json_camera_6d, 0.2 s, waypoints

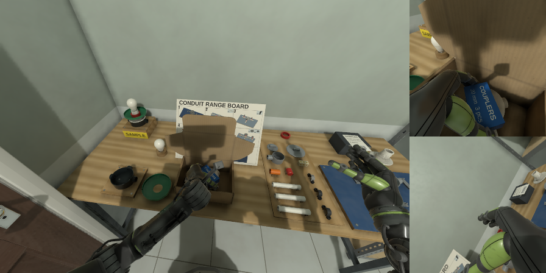R 388 55 412, -47 -65 59, 88 -29 37, 96, tips 15 -12 123, 21 106 124, 4 106 125, -13 107 122, -28 104 102. L 10 168 638, 45 37 81, 62 53 -58, 87, tips 15 4 124, 23 -98 125, 6 -98 125, -10 -43 56, -22 -42 51. Base. Camera 1432, 0 -75 -67
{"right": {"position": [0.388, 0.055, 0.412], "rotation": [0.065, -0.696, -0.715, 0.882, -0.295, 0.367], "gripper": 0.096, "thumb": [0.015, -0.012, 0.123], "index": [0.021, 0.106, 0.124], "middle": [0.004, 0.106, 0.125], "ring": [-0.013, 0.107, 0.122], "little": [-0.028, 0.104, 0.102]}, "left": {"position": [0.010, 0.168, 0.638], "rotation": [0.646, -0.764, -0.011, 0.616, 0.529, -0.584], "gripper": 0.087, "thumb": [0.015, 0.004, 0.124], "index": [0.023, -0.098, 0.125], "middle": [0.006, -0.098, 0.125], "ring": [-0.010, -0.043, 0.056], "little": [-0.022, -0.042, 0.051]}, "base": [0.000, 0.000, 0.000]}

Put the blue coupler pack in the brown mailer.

{"right": {"position": [0.389, 0.055, 0.412], "rotation": [0.064, -0.695, -0.716, 0.882, -0.296, 0.366], "gripper": 0.096, "thumb": [0.015, -0.012, 0.123], "index": [0.021, 0.106, 0.124], "middle": [0.004, 0.106, 0.125], "ring": [-0.013, 0.107, 0.122], "little": [-0.028, 0.104, 0.102]}, "left": {"position": [0.010, 0.168, 0.638], "rotation": [0.646, -0.763, -0.010, 0.616, 0.529, -0.584], "gripper": 0.092, "thumb": [0.015, 0.008, 0.124], "index": [0.023, -0.101, 0.125], "middle": [0.006, -0.102, 0.125], "ring": [-0.011, -0.043, 0.056], "little": [-0.021, -0.042, 0.051]}, "base": [0.000, 0.000, 0.000]}
